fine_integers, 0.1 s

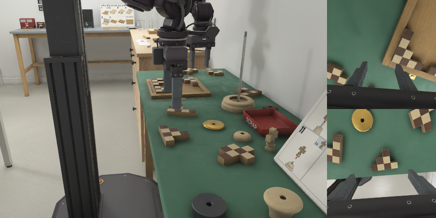R 184 -342 112, 0 0 -100, 0 -100 0, 110. L 385 142 74, -1 0 -100, -96 -26 1, 57. Base. Camera 73 -962 325, 13 92 -37, 99 -14 0
18382,-34157,11228,-31415,2,31,11000,38538,14187,7410,24926,-19042,-67,5725,0,0,0

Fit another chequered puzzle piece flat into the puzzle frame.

18391,-34163,11223,-31418,1,40,11000,41924,17010,7146,28016,-14353,-71,5725,-5,-6,0
